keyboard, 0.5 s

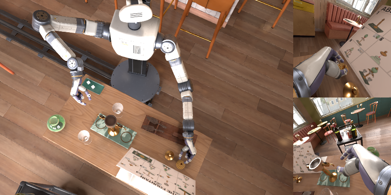R -281 1384 512, 63 57 -52, -64 0 -77, 14, tips 15 27 124, 16 67 126, 6 43 74, -10 41 66, -22 39 59. L 301 1608 212, -52 58 -63, -77 0 64, 13, tips 15 -27 124, 15 -67 126, 6 -43 75, -10 -40 67, -22 -39 60. Base. Camera 2407, 4 93 36, 100 -5 0

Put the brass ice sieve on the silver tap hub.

L> a2 f22 s17 x2 thumb 0 -2 0 index 0 3 0
